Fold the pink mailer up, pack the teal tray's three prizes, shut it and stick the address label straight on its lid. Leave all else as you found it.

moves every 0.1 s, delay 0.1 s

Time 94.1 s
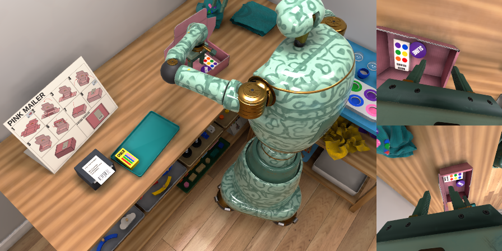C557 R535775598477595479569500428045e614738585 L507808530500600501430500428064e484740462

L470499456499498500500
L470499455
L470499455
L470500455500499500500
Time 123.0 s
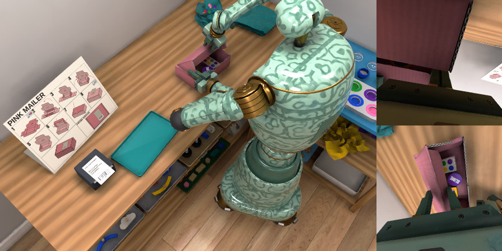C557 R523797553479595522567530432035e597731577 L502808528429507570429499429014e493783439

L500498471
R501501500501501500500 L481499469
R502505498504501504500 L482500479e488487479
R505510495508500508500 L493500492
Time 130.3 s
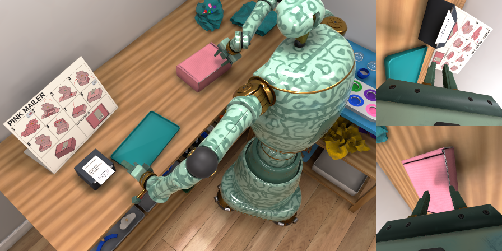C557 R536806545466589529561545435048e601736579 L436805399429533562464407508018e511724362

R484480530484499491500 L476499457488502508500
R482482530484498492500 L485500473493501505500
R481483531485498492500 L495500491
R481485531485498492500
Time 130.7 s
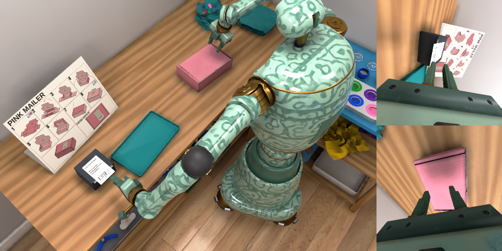C557 R529797558477597506567520428048e608732583 L428805385427534560473406521018e507726364

R483486528486498492500
R489491518491499495500
hold
hold
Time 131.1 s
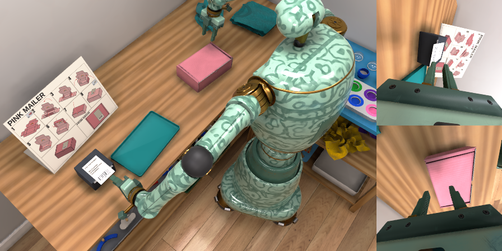C557 R523793568487598489569501428048e603733580 L428805385427534559473406521018e507726364

hold
hold
hold
L496510502502499503500
L491520506504499506500
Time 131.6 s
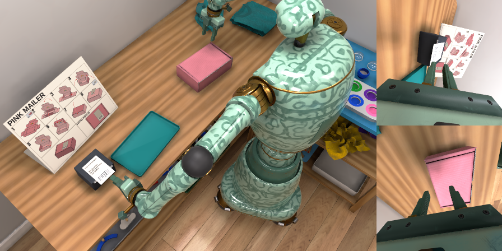C557 R523793567486599490569502428048e603733580 L428805385427534559474406521018e506728365

L486523510506500508500
L484519512505500507500
L486511512503500505500
L488505510
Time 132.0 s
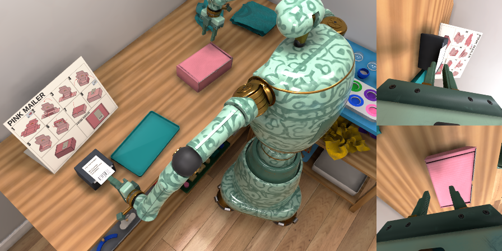C557 R523793567486599490569502428048e603733580 L422813389424523561482403514018e499739371

L490501508
L493500506
L496499503
hold
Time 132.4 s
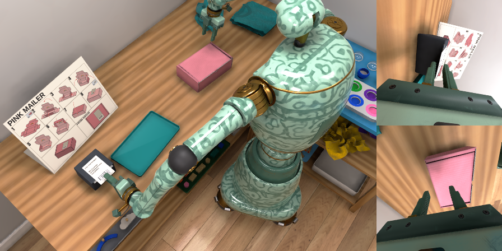C557 R523793567486599490569502428048e603733580 L418815392424521561484402513018e496742374

hold
hold
L501500500500500500482
hold
hold
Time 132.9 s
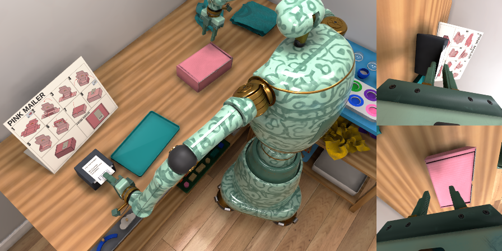C557 R523793567486599490569502428048e603733580 L418815393424521561484402513017e496742374

hold
L501502499
L501498499
L501494499
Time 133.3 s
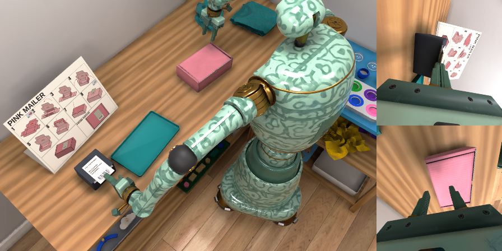C557 R523793568486599490569502428048e603733580 L418814393423519561485402512000e496742374

L501488499498500498500
L501484499498500498500
L501480500498500498500
L500477501498501498500
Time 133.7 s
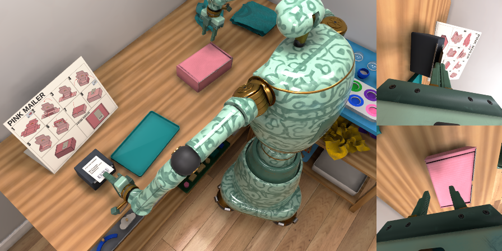C557 R523793567486599490569502428048e603733580 L418810392424522561483403514000e499738370

L500473500e513478490
L506473507499500499500
L515476521
L523484534500501500500
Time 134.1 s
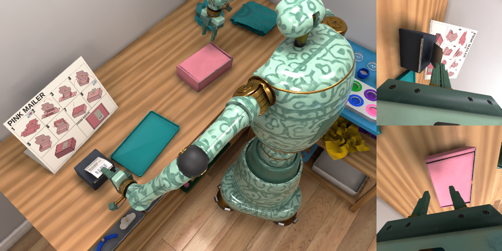C557 R523793567486599490569502428048e603733580 L418799394424526560480403516000e505728365

L528494541500502500500
L530500544
L531502545500502500500
L531503545
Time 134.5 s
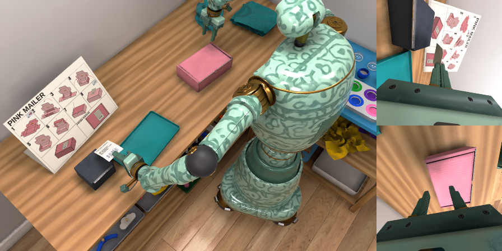C557 R523793567486599490569502428048e603733580 L429795410425526561480404517000e511722362

L531503545500502500500e500506499
L531503545
L532503545500502500500
L532502545
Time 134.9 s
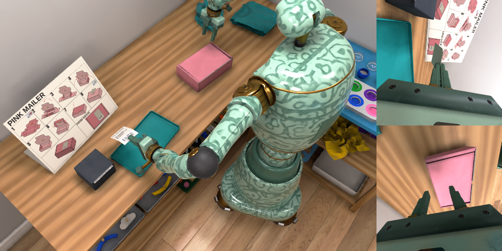C557 R523793567486599490569502428048e603733580 L442797429426526562480404518000e511724362

L531502545500502500500
L531501544
L531501544
L532501544500501499500
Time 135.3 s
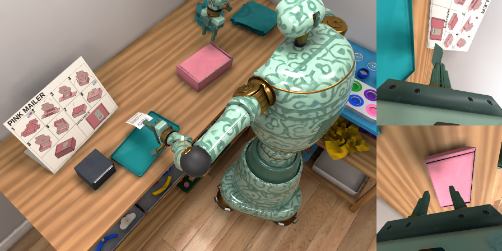C557 R523793567486599490569502428048e603733580 L458798451428527564480404518000e503732367

L532501545500502499500
L532500545500502500500
L532500544
L532500543500501500500
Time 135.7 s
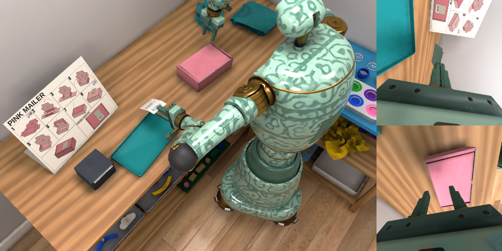C557 R523793567486599490569502428048e603733580 L469798468429527565480404519000e495740375

L532500544e477534544
L532499544500502500500
L532498544
L532499544
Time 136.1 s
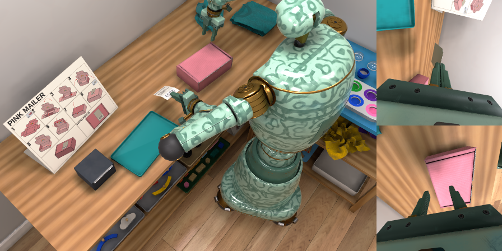C557 R523793568486599490569502428048e603733580 L485798489431528566480404519000e485759399

L532499544500501500500e500537554
L532498544e505534554
L532498543500501500500e510532553
L532498543e515530552
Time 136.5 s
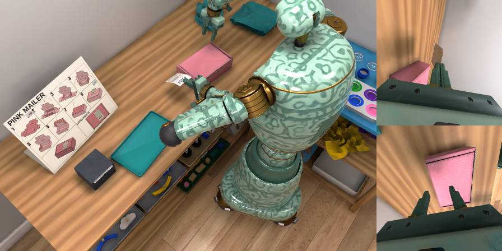C557 R523793568486599490569502428048e603733580 L496798506431528567481404520000e485771417

L533498544501502500500e519526550
L533498544e522522549
L533498543500502500500e525518548
L532498543e527513546
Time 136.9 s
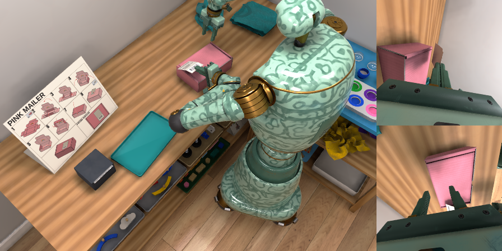C557 R523793568486599490569502428048e603733580 L512797527432527568481404520000e496784444

L532499543e528509545
L526499534
L513500516
L503500503
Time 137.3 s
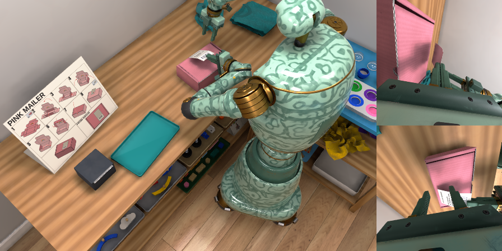C557 R523793568486599490569502428048e603733580 L524797543433528569481404520000e506788458

hold
L500499499500501500500
L500499500
hold
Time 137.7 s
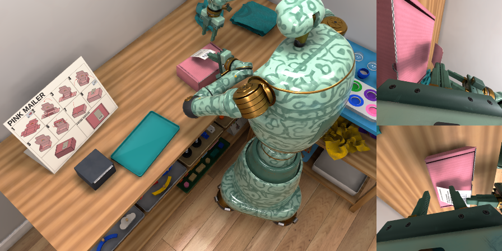C557 R523793567486599490569502428048e603733580 L524797543433528569481404520000e506787458

R498503495 L501505498501500501500
R495509488 L504514495503500502500
R492514483500500501500 L505520494503500503500
R491516481 L504519495503500503500
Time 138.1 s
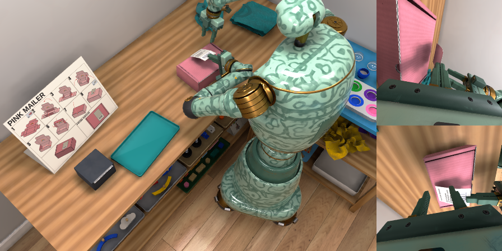C557 R522795565486599490569502428048e601734580 L524800542433526570482403519000e506788457

R491516480 L503517496503500502500
R491515481 L503517496
R491516481 L504516495e503503499
R491516481 L504514496
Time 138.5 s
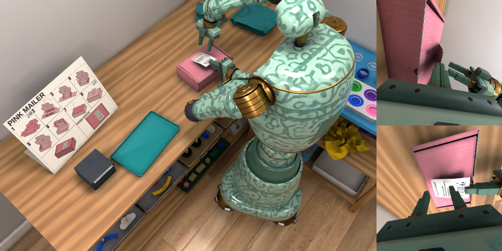C557 R518802557486598490569502428048e597738577 L526808540432521570486402515000e508791455

R494518485 L503509498
R497523492 L501504499
R500524498
R501520500
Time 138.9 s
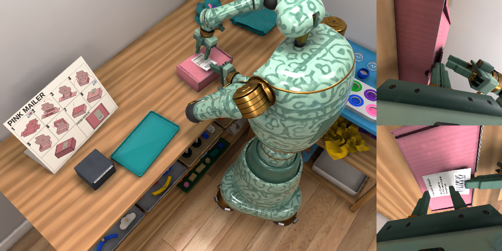C557 R515810551486598490569502428048e593743573 L527812539432521570485402515000e509791455

R501512500
hold
hold
hold
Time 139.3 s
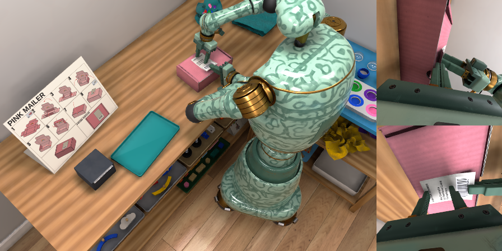C557 R516815551486598489569502428048e593746573 L527813539432523570484403516000e508791455

L500494500501500502513
R500504500 L501492500
R500502500 L505497495
L509497491501500500500
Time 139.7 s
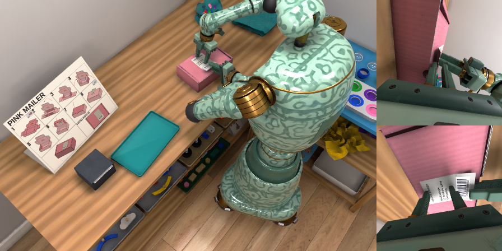C557 R516815551486598489569502428048e593746573 L526811540432521570486402516013e508791455

L511497488
R500501501 L506496488
R500495500 L490491480
R501490499 L475485471e473488473
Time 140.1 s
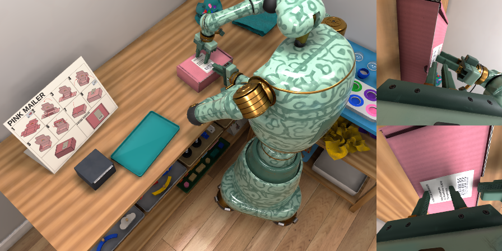C557 R516815551485598490569503428048e593746573 L530809535432521570486402515013e510794453

R507491492 L466483467e466480467
R513498486 L463484467e466476464
R511507489 L461485468e467473462
R505511496 L461485468e469469461
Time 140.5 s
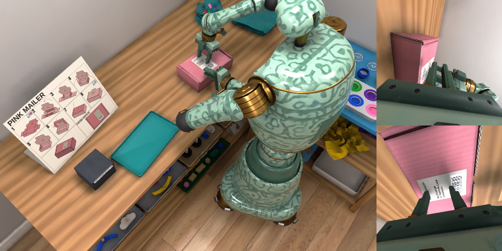C557 R518813548485598490569503428048e594744574 L517803522432521571486402515013e497786439

R501509499500500500500 L460486469
R500502500 L463487471
R501496499 L477491482
R502490498 L492497494
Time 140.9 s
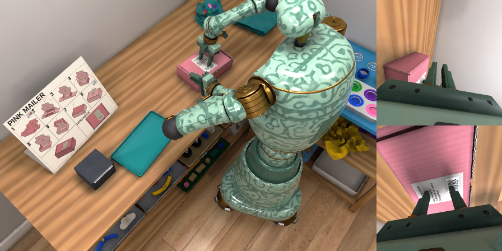C557 R520815547485598490569503428048e595745575 L499796508432521571486402515013e485770419

R507491493
R512498488
R509507490
R504511496
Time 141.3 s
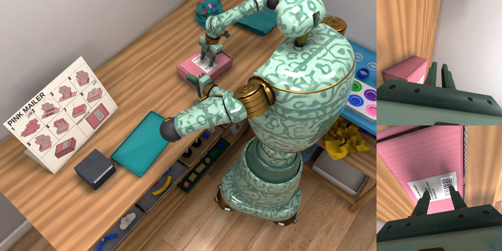C557 R522813544485598490569503428048e596743576 L498796508432521570486402515013e485770419

R501508499
R500501500 L500499500
R500493500
R500484500
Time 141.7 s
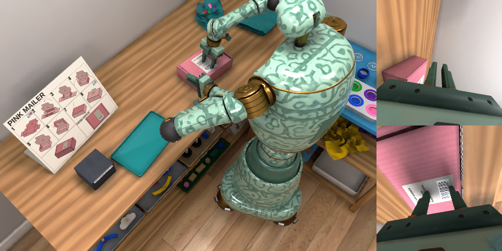C557 R523815543485598490569503428048e597745576 L498796507432521570486402515013e485770419

R501485500e500487502
hold
hold
hold
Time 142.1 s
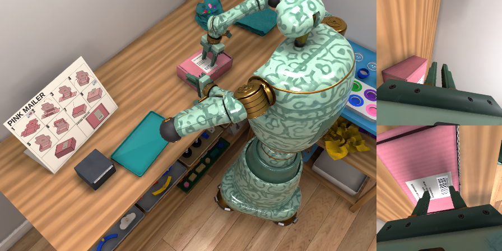C557 R523811543485598490569503428048e597741576 L498796508432521570486402515013e485771419

R504482505500500500522 L500493500500500500540
R510465510 L501485499500500500540
R518461515 L501481499500500500539e496492501
R524468518 L501483500
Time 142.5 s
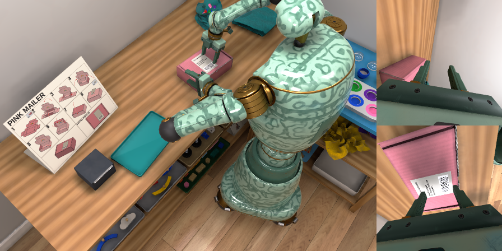C557 R525804546485598490569503428070e599737578 L498793508432521570486402515053e484770419

R529474522 L500490501
R533479524 L500496500
R536483524
R537486524
